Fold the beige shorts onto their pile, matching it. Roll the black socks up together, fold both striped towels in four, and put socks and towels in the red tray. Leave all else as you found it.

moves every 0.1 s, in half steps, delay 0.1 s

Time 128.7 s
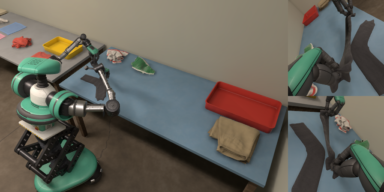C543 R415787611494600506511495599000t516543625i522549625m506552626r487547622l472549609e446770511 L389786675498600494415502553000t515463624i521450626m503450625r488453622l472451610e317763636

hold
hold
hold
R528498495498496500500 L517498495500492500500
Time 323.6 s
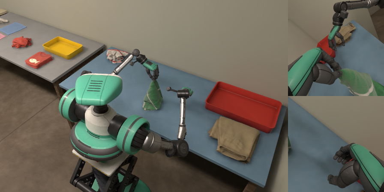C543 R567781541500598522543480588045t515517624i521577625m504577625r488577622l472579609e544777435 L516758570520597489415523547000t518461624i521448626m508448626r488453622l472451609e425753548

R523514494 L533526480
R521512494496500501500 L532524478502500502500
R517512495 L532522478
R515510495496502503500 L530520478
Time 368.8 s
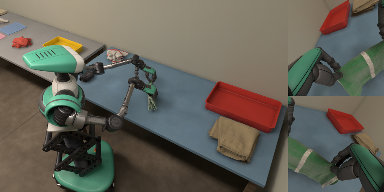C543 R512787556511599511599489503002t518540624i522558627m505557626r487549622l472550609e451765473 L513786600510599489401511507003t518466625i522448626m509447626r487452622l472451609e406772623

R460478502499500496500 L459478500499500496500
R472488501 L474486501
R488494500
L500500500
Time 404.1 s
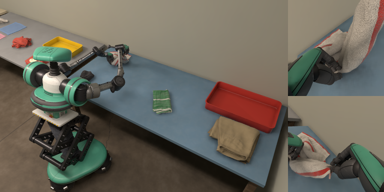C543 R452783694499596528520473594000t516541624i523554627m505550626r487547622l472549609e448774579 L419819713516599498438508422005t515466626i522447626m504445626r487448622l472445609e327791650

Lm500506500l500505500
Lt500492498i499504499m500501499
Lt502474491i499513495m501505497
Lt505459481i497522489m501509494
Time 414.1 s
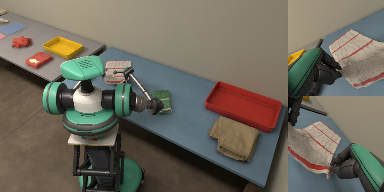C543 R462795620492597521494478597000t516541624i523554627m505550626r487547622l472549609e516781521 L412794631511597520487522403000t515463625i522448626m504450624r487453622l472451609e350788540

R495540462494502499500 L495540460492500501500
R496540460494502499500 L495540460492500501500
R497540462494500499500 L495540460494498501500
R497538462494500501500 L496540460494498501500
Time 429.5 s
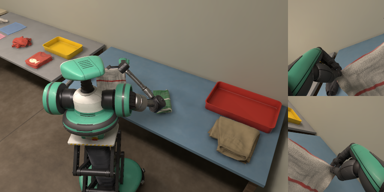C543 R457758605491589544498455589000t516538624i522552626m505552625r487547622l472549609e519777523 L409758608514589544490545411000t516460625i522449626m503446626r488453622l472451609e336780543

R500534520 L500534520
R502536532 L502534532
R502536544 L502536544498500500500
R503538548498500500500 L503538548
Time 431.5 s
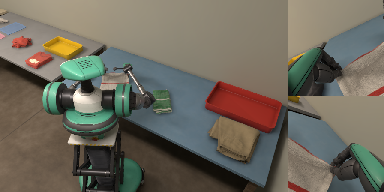C543 R459802650491595531498469595000t516538624i522552626m505552625r487547622l472549609e502778537 L411802653512595530489531406000t516460625i522449626m503446626r488453622l472451609e349779549

R502534542494500499500 L502534544494500501500
R502532542496500499500 L502532544494500501500
R502530542496500501500 L500530543494500501500
R502528542496500499500 L500526543
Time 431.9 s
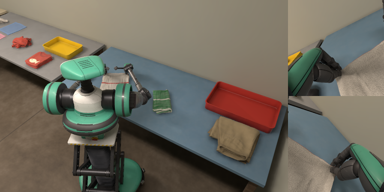C543 R460809659491596526497473596000t516538624i522552626m505552625r487547622l472549609e495774543 L411809662512596526489527404000t516460625i522449626m503446626r488453622l472451609e357775554

R502526540494502499500 L502526540496498501500
R503522538494502499500 L501522538494498501500
R503514524 L501512524
hold
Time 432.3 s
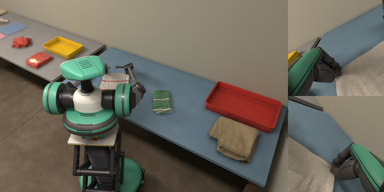C543 R460815667491597522498478597000t516538624i522552626m505552625r487547622l472549609e485767551 L411815670511597522489523403000t516460625i522449626m503446626r488453622l472451609e366768559

hold
R500498498
hold
hold
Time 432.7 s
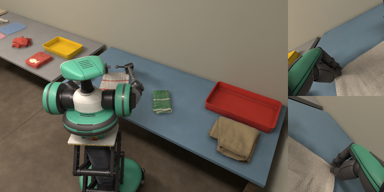C543 R460815668491597522498478597000t516538624i522552626m505552625r487547622l472549609e483765552 L411815671511597521489522403000t516460625i522449626m503446626r488453622l472451609e367767560

R500500500502500500500t505541476i496473486l500501500 L500502500502500500500t505456473
Rt502529486i498484493m499497497r499507501l498507501 L500500500t503470484i498515493m501505496r499493501l498494501
R500500502502500500500t499502498i499509501m499513500r499517501l498517502 L498500502502500500500t500499497i499493500m501490499r499483501l498484502
R501498504502500500500t498481500i499521500m500519500r499526500l500523501 L499498504504500499500t498522500i499476501m501484500r499471501l500477501
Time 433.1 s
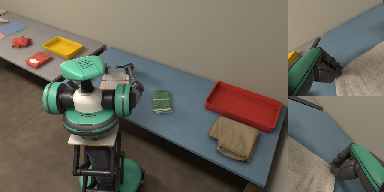C543 R460816668491597523498477597000t516538624i522553626m504553625r487551622l471553610e484765551 L411816671511597522489523403000t518459625i526448626m503446625r487449622l471447610e367767560

R501498506504500501500t499476501i499521500m500517501r500519500l502522499 L501498506t497526500i496477499m501479500r500480500l502478499
R501496506t500478501i499518498m500514501r501509499l502513498 L501498506i497482498m500485500r501491499l502487498
R501496506t500492500i500507499r501506499l501507499 L501494508502500500500t500508500i498494499m500493500r501496499l501494499
R500494508502500500500t500499500m500504500r501504499 L500494508504500499500
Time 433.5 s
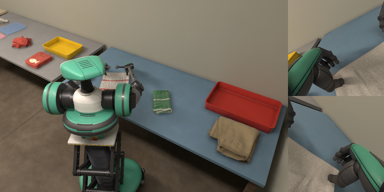C543 R460815670491596525498475597043t515517625i521576626m504574625r487573622l472577610e483765552 L411815672511597524489525404044t515483624i522424625m504424625r487426622l472423609e368767560

R502496510504500499500t500501500l500501500 L498494509l500499500
R502494510 L498496509504500499500t500499500
R502494510504500499500 L500494510504500499500
R500490512506500501500 L502492512506500499500
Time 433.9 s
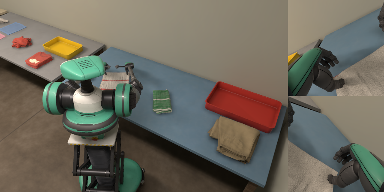C543 R461814672491596527498473596044t515517625i521576626m504577625r488577621l472579610e482763553 L411814674512596526489528405045t515483624i521423626m504424625r488423622l472421609e369765561

R501486514510500500500 L501486514508500499500
R501480518510500500500 L501478516510500498500
R501474514510500500500 L501472514510500500500
R500466508508500500500 L501466508508500500500
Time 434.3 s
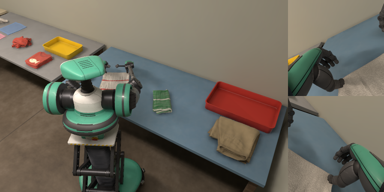C543 R461811675491594532498467594044t515517625i521576626m504577625r488577621l472579610e480762554 L411811677513594531489533406044t515483624i521423626m504424625r488423622l472421609e370764561

R499458496 L500458498504500499500
R500446490498500500500 L500448488500500500500
R498438480 L498440480496500501500
R499438474496500501500 L499440474e461504499
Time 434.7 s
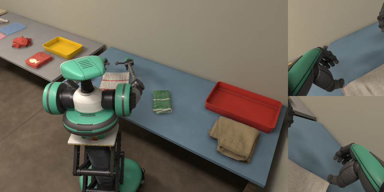C543 R461802674491594534498466594044t515517625i521576626m504577625r488577621l472579610e484763553 L412802677512593533489535407044t515483624i521423626m504424625r488423622l472421609e367765561

R500446467494500499500e541506488 L498444468494500499500
R499450462492500500500 L499452462492500500500
R497456452490500500500 L499456451490500500500
R497460440490500500500 L497458442490500502500
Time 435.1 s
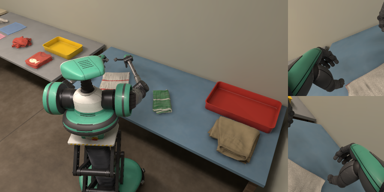C543 R460792667491595530498469595044t515517625i521576626m504577625r488577621l472579610e492765550 L411792670512595529489531405044t515483624i521423626m504424625r488423622l472421609e359766560

R497460429490498500500 L496460427490500502500
R495462420490498500500 L497464419490500502500
R495466409490500500500 L497468409490500500500
R495472409490500500500 L495472409490500500500
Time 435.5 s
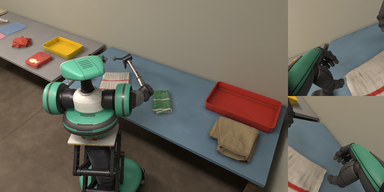C543 R459784653491597524498475597044t515517625i521576626m504577625r488577621l472579610e500768545 L411784655511596524489525404044t515483624i521423626m504424625r488423622l472421609e352770557

R496482438 L496482438
R499492474 L499492474
hold
hold
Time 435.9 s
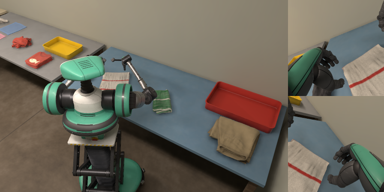C543 R459781642491597521498478598044t515517625i521576626m504577625r488577621l472579610e506771540 L410781644511597521489522403044t515483624i521423626m504424625r488423622l472421609e347773554

hold
hold
hold
R498498500
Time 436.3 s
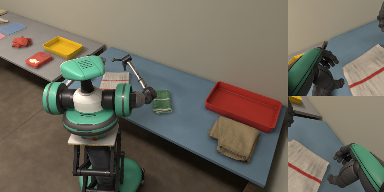C543 R459781642491597521498479598044t515517625i521576626m504577625r488577621l472579610e505771540 L410781644511597520489521403044t515483624i521423626m504424625r488423622l472421609e347773554

R498498500
hold
hold
B500501499
B499504496
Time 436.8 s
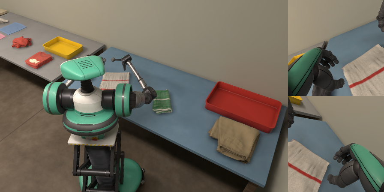C543 R459781642491597521498479598044t515517625i521576626m504577625r488577621l472579610e505771541 L410781645511597520489521403044t515483624i521423626m504424625r488423622l472421609e347773554

B499509491
B498514485
B498520480
B497525475
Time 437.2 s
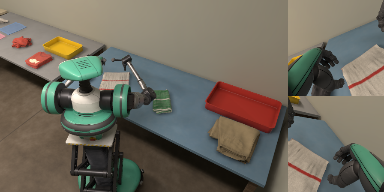C543 R460781641492597521501479598044t515517625i521576626m504577625r488577621l472579610e504771538 L411781645512597520486521403044t515483624i521423626m504424625r488423622l472421609e346773555

B496529470
B496533466
B496538461
B496543457
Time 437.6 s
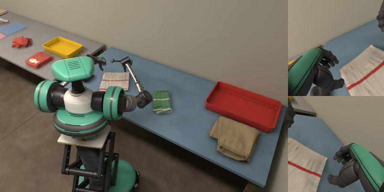C543 R461781636493597522509479597044t515517625i521576626m504577625r488577621l472579610e497771531 L413781644513597519478521405044t515483624i521423626m504424625r488423622l472421609e341773561

B495546452
B495550449
B494553445
B494557442
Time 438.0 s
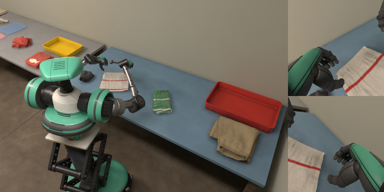C543 R463781629497597522522479595044t515517625i521576626m504577625r488577621l472579610e485771520 L416781643516597517465521409044t515483624i521423626m504424625r488423622l472421609e333773570

B494559439
B495562437
B495564435
B494566433
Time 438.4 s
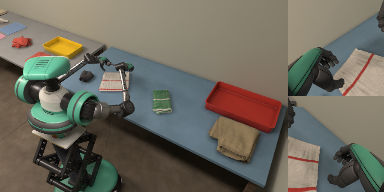C543 R463781619500597523538479590044t515517625i521576626m504577625r488577621l472579610e467771509 L420781642518597514450521416044t515483624i521423626m504424625r488423622l472421609e326772583

B494568431
B494569430
B494569429
B494569429
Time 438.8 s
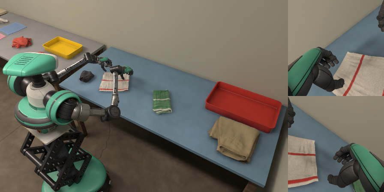C543 R462781609505597522554479581044t515517625i521576626m504577625r488577621l472579610e444771500 L423781639521597510435521427044t515483624i521423626m504424625r488423622l472421609e320772600

B494569429
B495569430
B495568431
B494567432
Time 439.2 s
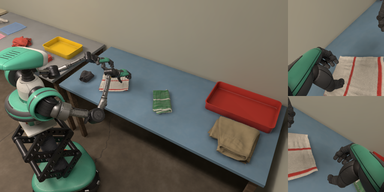C543 R459781599509597521569479569044t515517625i521576626m504577625r488577621l472579610e420771495 L427781636522597506422521441044t515483624i521423626m504424625r488423622l472421609e318773617

B494566433
B494564435
B495561437
B494558440
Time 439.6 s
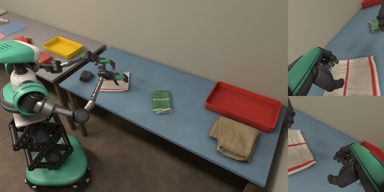C543 R454781590513597519581479555044t515517625i521576626m504577625r488577621l472579610e396771496 L429781632523597502413521457044t515483624i521423626m504424625r488423622l472421609e319772635

B495555443
B495552447
B495549451
B495545455
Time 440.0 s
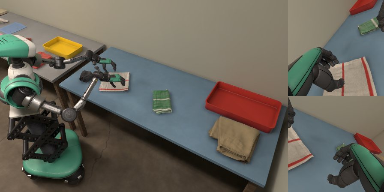C543 R449781583516597516588479542044t515517625i521576626m504577625r488577621l472579610e377771499 L431781629523597498407521471044t515483624i521423626m504424625r488423622l472421609e322772649

B495541458
B496536462
B496532467
B497527473
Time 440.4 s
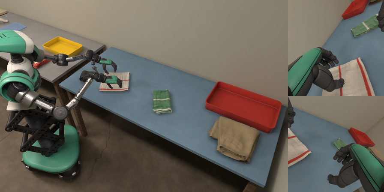C543 R444781579517597514593479531044t515517625i521576626m504577625r488577621l472579610e362771504 L432781627523597495404521482044t515483624i521423626m504424625r488423622l472421609e326773659

B497522478
B498517482
B498512487
B499507492
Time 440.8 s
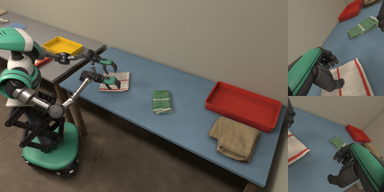C543 R441781577518597513594479526044t515517625i521576626m504577625r488577621l472579610e355771507 L432781625522597494403521487044t515483624i521423626m504424625r488423622l472421609e329773664

hold
hold
hold
hold
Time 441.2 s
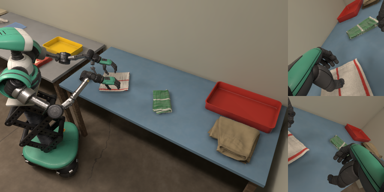C543 R441781576518597513595479525044t515517625i521576626m504577625r488577621l472579610e353771508 L432781625522597494403521488044t515483624i521423626m504424625r488423622l472421609e330773665

hold
R492504544500504502500 L502506540500504502500
R484512587499508506500 L505512580499506506500
R479518614499510506500 L508518604500508508500
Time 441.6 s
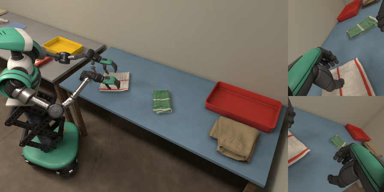C543 R440782581517598514595480523044t515517625i521576626m504577625r488577621l472579610e353771510 L433782629521598494403521490044t515483624i521423626m504424625r488423622l472421609e329772666

R482520609499510506500 L507520600497508507500
R484522597499510506500 L507524588499510506500
R484524587501510506500 L505526580499510506500
R484528578501510506500 L506528572499508506500
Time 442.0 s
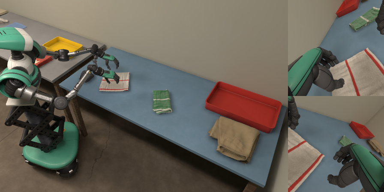C543 R437786602513598512598485517044t515517625i521576626m504577625r488577621l472579610e356770527 L434786648516598491401515496044t515483624i521423626m504424625r488423622l472421609e325771674

R487530572501510506500 L504530566499508506500
R489532561499510506500e500486555 L505532556501508508500
R490534553499510506500e502480544 L503534548501508508500
R493536540499510506500e504478532 L503536536499508506500
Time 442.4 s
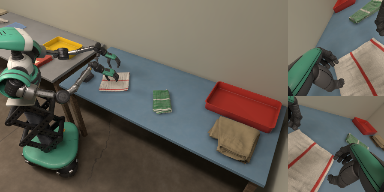C543 R434793616509599511599490510044t515517625i521576626m504577625r488577621l472579610e356769540 L434793660510599490401510502044t515483624i521423626m504424625r488423622l472421609e324769677

R495536529501510506500e505478526 L501536528499508506500
R497540517501510506500e505482515 L501540518499508506500
R498540511501508506500e506484509 L502540510501506506500
R500548502499504506500e505488505 L500548502501504508500
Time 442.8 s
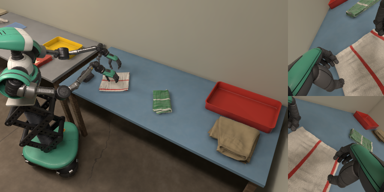C543 R433800622506599511600494503044t515517625i521576626m504577625r488577621l472579610e357764545 L435801666505599489400506508044t515483624i521423626m504424625r488423622l472421609e325768677

R502552500500502508500e503492504 L500552500501502508500
R502552500e503492504 L502552500501500506500
R500548500501500506500e503492504 L500548500501500504500
R500540500e502492502 L500540500
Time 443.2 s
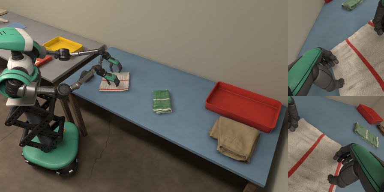C543 R433811622501599510600499501044t515517625i521576626m504577625r488577621l472579610e357762547 L435811666500599489400501509044t515483624i521423626m504424625r488423622l472421609e327769674

R498534500e502494502 L498536500
R498530500e500496502 L500530498
R500522498e500496502 L500524498
R500512498
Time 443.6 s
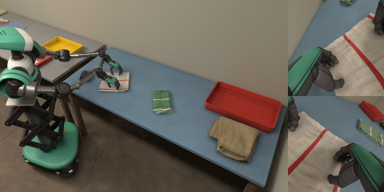C543 R433818622500599510600500501044t515517625i521576626m504576625r488577621l472579610e358761547 L435818666500599490400501509044t515483624i521424626m504424625r488423622l472421609e327770672

L498508500500500502500
hold
R502506500 Lr500499499
L498508500
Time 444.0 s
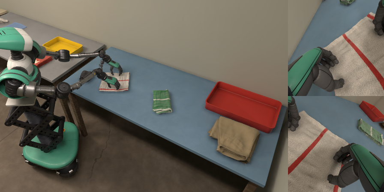C543 R433818622500599511600499502044t515517624i521576626m504577625r488577621l472579610e358760547 L435818666500599490400501509044t515483624i521424626m504424625r488424622l472421609e327770672

hold
Rt500505500i500495500m500496501r500495500l500496500 Lt500495500i500506500m500505500r500504500l500504500
hold
Rt500505500i500494500m500495500r500495500l500496500 Lt500495500i500506500r500504501l500504500
Rt500505500i500494500m500495500r500495500l500496500 Lt500495500i500506500m500504501r500504501l500504500
